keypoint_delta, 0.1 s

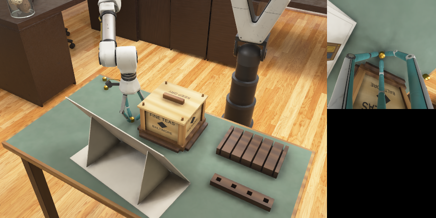R -131 871 1030, 0 100 0, 52 0 86, 24, tips 0 -18 200, 16 9 200, -17 9 200. Base. Camera 1691, 0 62 78, 100 0 0

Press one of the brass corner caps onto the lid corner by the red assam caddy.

R500506501504500505497500494t500503500i498498500m502499500 B500500500
